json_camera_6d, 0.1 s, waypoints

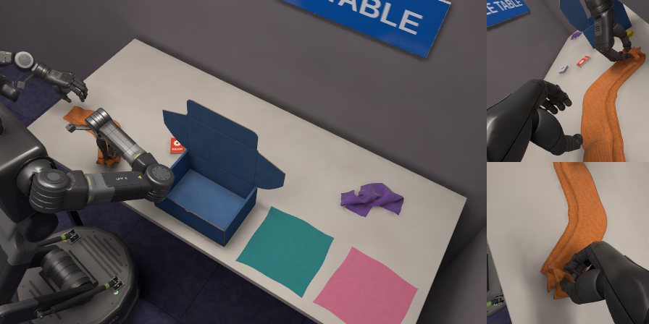R -511 -18 1797, 0 87 50, -12 -49 86, 0, tips 16 44 122, 20 59 125, 4 56 124, -13 54 121, -28 56 109. L -655 -246 1870, 30 61 73, -94 5 34, 50, tips 15 -14 125, 21 -79 125, 4 -80 125, -12 -80 122, -27 -82 109. Base. Camera 2297, 4 -59 -81
{"right": {"position": [-0.511, -0.018, 1.797], "rotation": [-0.993, 0.062, -0.099, -0.116, -0.492, 0.863], "gripper": 0.000, "thumb": [0.016, 0.044, 0.122], "index": [0.020, 0.059, 0.125], "middle": [0.004, 0.056, 0.124], "ring": [-0.013, 0.054, 0.121], "little": [-0.028, 0.056, 0.109]}, "left": {"position": [-0.655, -0.246, 1.870], "rotation": [-0.168, 0.791, -0.588, -0.939, 0.054, 0.340], "gripper": 0.050, "thumb": [0.015, -0.014, 0.125], "index": [0.021, -0.079, 0.125], "middle": [0.004, -0.080, 0.125], "ring": [-0.012, -0.080, 0.122], "little": [-0.027, -0.082, 0.109]}, "base": [0.000, 0.000, 0.000]}

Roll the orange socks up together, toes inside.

{"right": {"position": [-0.512, -0.034, 1.801], "rotation": [-0.993, 0.059, -0.101, -0.115, -0.321, 0.940], "gripper": 0.000, "thumb": [0.017, 0.053, 0.119], "index": [0.020, 0.050, 0.122], "middle": [0.005, 0.055, 0.123], "ring": [-0.013, 0.053, 0.121], "little": [-0.028, 0.056, 0.109]}, "left": {"position": [-0.655, -0.246, 1.870], "rotation": [-0.168, 0.791, -0.588, -0.939, 0.054, 0.341], "gripper": 0.050, "thumb": [0.015, -0.014, 0.125], "index": [0.021, -0.080, 0.125], "middle": [0.004, -0.080, 0.125], "ring": [-0.012, -0.080, 0.122], "little": [-0.027, -0.082, 0.109]}, "base": [0.000, 0.001, 0.000]}
